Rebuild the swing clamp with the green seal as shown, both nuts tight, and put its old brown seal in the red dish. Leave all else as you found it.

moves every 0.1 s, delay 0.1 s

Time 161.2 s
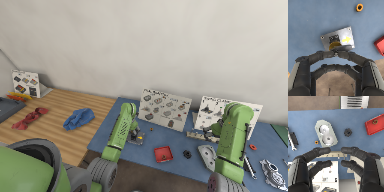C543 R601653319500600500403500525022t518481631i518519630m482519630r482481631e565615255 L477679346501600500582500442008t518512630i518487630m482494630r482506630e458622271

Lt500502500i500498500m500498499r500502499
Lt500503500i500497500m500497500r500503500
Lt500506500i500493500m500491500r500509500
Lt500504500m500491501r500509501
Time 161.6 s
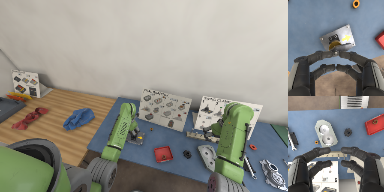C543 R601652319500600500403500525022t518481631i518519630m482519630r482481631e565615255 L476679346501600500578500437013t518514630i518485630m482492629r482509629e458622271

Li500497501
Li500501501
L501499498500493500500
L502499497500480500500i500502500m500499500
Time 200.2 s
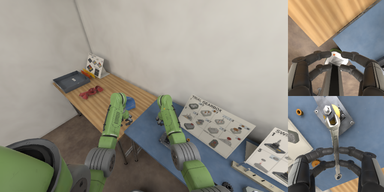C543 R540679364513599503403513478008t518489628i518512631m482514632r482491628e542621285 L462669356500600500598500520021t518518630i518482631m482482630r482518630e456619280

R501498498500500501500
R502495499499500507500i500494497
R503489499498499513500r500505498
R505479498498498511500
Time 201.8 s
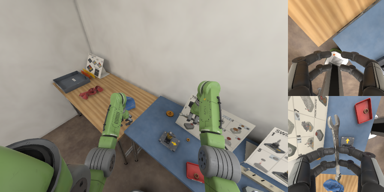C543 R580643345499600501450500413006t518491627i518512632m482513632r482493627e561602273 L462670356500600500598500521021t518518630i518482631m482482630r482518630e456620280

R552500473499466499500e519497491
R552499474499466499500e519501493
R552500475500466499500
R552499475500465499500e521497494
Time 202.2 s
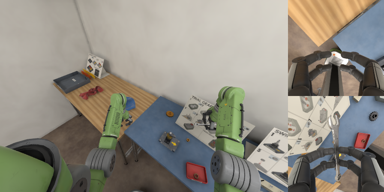C543 R601643335499600500496500400006t518490628i518512632m482513632r482492627e569600268 L462670356500600500598500521021t518518630i518482631m482482630r482518630e456620280

R552499474500465499500e521496495
R551499474500466499500e523497496
R551498474500467499500t500500501i500493495m500492495r500503500e523495496
R549499475500469499500
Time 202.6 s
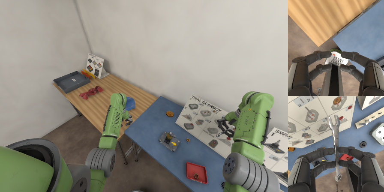C543 R623643325499600500543501410006t518490628i518512632m482513632r482492627e577598264 L462670356500600500598500520021t518518630i518482631m482482630r482518630e455620280

R547499477500473499500e524494498
R540499480500479499500e522496499
R531499484500484499500
R521498489500489499500
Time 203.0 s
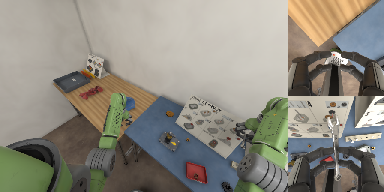C543 R642643316499600500574501433007t518489629i518512632m482513632r482491628e587595263 L462669357500600500598500521021t518518630i518482631m482482630r482518630e455620280

R512498492500493499500
R504498496
R500499498501499499500
hold
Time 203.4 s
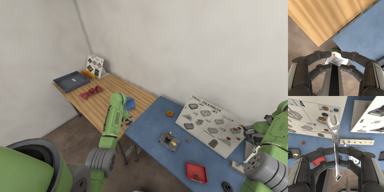C543 R648643312500600500581500442007t518489629i518512632m482513632r482491628e591594263 L461669356500600500598500521021t518518630i518482631m482482630r482518630e455620280

R499499499500500500500
hold
hold
hold
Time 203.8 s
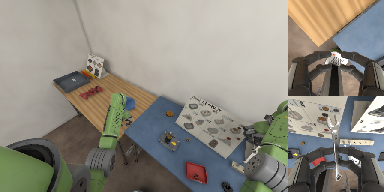C543 R648643313500600500581500442007t518489629i518512632m482513632r482491628e591594263 L462669356500600500598500520021t518518630i518482631m482482630r482518630e455620280

R498498499
B499498496
B498491485
B495480469
B492470453
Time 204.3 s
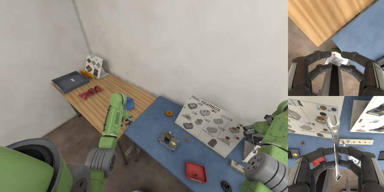C543 R649642312500600500581500442007t518489629i518512632m482513632r482491628e592594262 L462670356500600500598500520021t518518630i518482631m482482630r482518630e457620280

B489462441
B487456431
B486453426
B486453426
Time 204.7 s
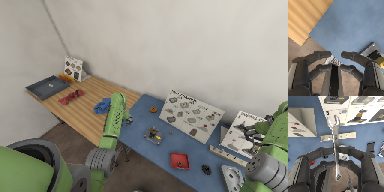C543 R649643312500600500581500442007t518489629i518512632m482513632r482491628e592594261 L462669356500600500598500520021t518518630i518482631m482482630r482518630e456620279

B487456430
B489462438
B491469449
B494478465
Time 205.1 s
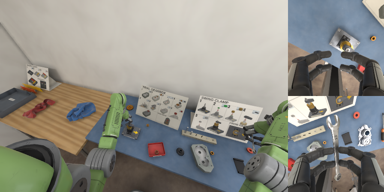C543 R647643313499600500581501442007t518489629i518512632m482513632r482491628e588594263 L460669357500600500598500521021t518518630i518482631m482482630r482518630e453620281

B497489482
hold
hold
hold
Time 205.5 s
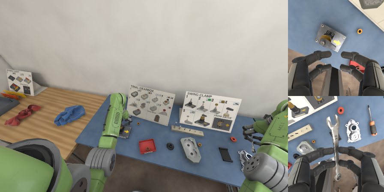C543 R647643313499600500581501442007t518489629i518512632m482513632r482491628e588594264 L460669357500600500598500521021t518518630i518482631m482482630r482518630e453620282

hold
hold
hold
hold
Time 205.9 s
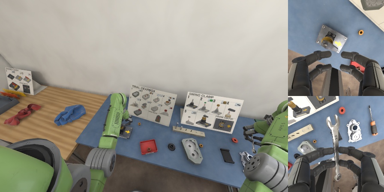C543 R649642312500600500581500442007t518489629i518512632m482513632r482491628e592594262 L462670356500600500598500520021t518518630i518482631m482482630r482518630e456620280

hold
hold
R497502500500495499500
R497508499500489499500e500510501 Le500499501
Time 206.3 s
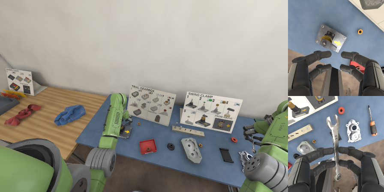C543 R648643313500600500581500442007t518489629i518512632m482513632r482491628e590594263 L461669357500600500598500520021t518518630i518482631m482482630r482518630e455620281

R498518498500481500500e499515501 Le500498501
R498527498500476500500
R499538499500479500500
R498546499500486500500
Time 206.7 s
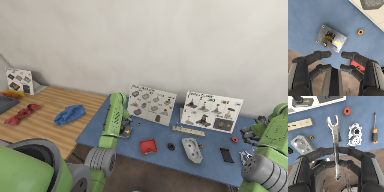C543 R648649312500600500593500463007t518489629i518512632m482513632r482491628e590598262 L462669357500600500598500520021t518518630i518482631m482482630r482518630e455619280

R498551499
R498554499
R499555499501500499500i500493494m500492494
R499555499
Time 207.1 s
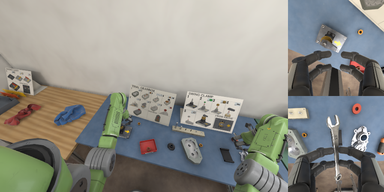C543 R648670312500600499597500475007t518489629i518512632m482513632r482491628e589608262 L462669356500600500598500520021t518518630i518482631m482482630r482518630e455619280

R499553499501500499500
R499550499
R500542499
R500533500
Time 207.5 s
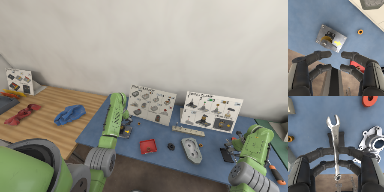C543 R648692312500600499597500476007t518489629i518512631m482513631r482491629e590617263 L462669356500600500598500520021t518518630i518482631m482482630r482518630e455619280

R499522500
R499513499
R499505499
R499502499t500501500i500494497m500494497r500504499
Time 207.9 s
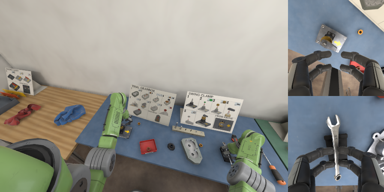C543 R648703312500600500597500475007t518489629i518512631m482513631r482491629e591620263 L462669356500600500598500521021t518518630i518482631m482482630r482518630e455619280

R499501499i500498499m500498499r500501500
Rt500499500i500501500m500501500r500499500
Rt500498500i500502500
Rt500497500i500502500m500502500r500498500
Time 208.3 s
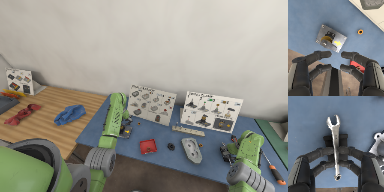C543 R648704312500600500597500475008t518489629i518513632m482513632r482490629e591621264 L462669356500600500598500520021t518518630i518482631m482482630r482518630e455619280

Rt500497500i500503500m500503500r500497500
Rt500495500i500506499m500506499r500493500
Rt500496501i500505499r500493501
Rt500497501m500503499
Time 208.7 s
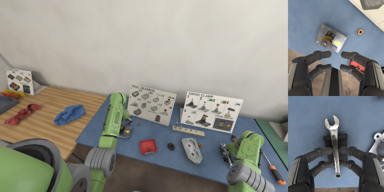C543 R648704312501600500597500475016t518484629i518516631m482516631r482487629e591621263 L462669356500600500598500520021t518518630i518482631m482482630r482518630e455619280

Ri500501500m500501500r500497501
hold
Rr500499501
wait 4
R498498500
hold
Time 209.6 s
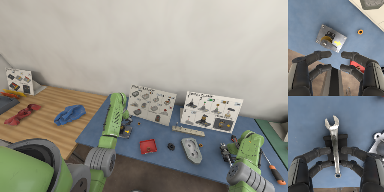C543 R648704312500600500597500475022t518481630i518519631m482519631r482481631e591621263 L462669356500600500598500520021t518518630i518482631m482482630r482518630e455619280

hold
hold
R499493499
R499486499
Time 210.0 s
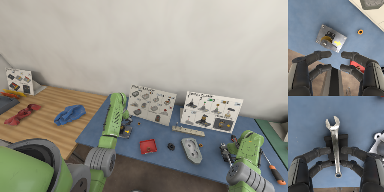C543 R648704313500600500597500475022t518481630i518519631m482519631r482481631e591621263 L462669356500600500598500520021t518518630i518482631m482482630r482518630e455619280

R499474499
R499464499
R499457499
R499459499
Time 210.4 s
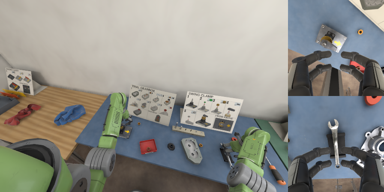C543 R648692313501600500597499475022t518481630i518519631m482519631r482481631e589619262 L462669356500600500598500521021t518518630i518482631m482482630r482518630e455619280

R499468500
R499479500499500501500
R499490499
hold
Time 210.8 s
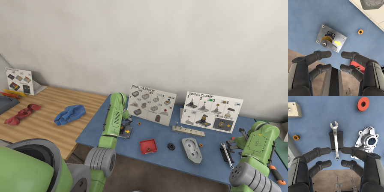C543 R648681313501600500597499475022t518481630i518519631m482519631r482481631e589614262 L462669357500600500598500520021t518518630i518482631m482482630r482518630e455619280

R499499499
hold
L498498498
L492494497500499500500
L483490496500497500500
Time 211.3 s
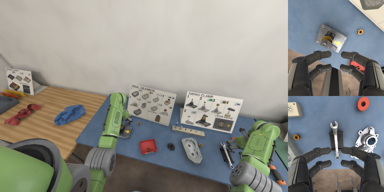C543 R648681313500600500597500475022t518481630i518519631m482519631r482481631e589614262 L461668356500600500598500520021t518518630i518482631m482482630r482518630e455619280

L468492493500495500500
L455496489500492500500
L442499486500490500500
L436499485500488500500
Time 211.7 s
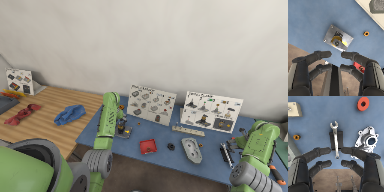C543 R648681313500600500597500475022t518481630i518519631m482519631r482481631e589614262 L450666354500600500596500527021t518518630i518482631m482482630r482518630e452618278

L438500485500489500500
L446500487499491501500
L461500491499493501500
L476499494
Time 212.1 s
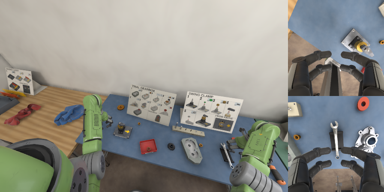C543 R648681313500600500597500475022t518481630i518519631m482519631r482481631e590614262 L426666349501600500591499541021t518518630i518482631m482482630r482518630e446617276

L488500497500498501500
hold
hold
hold
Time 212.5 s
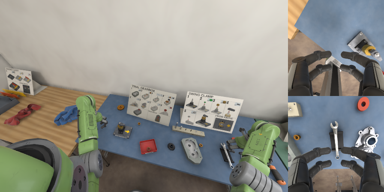C543 R648681313500600500597500475022t518481630i518519631m482519631r482481631e589614262 L419666347500600500589500545021t518518630i518482631m482482630r482518630e445617276

hold
hold
hold
hold
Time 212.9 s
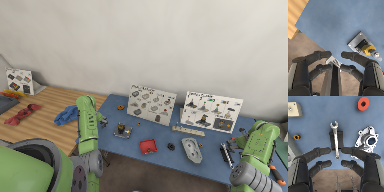C543 R648681313500600500597500475022t518481630i518519631m482519631r482481631e589614262 L419666347500600500589500545021t518518630i518482631m482482630r482518630e445617276

hold
hold
hold
hold
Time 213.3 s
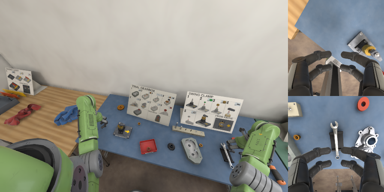C543 R648681313500600500597500475022t518481630i518519631m482519631r482481631e589614262 L419666347500600500589500545021t518518630i518482631m482482630r482518630e445617276

done
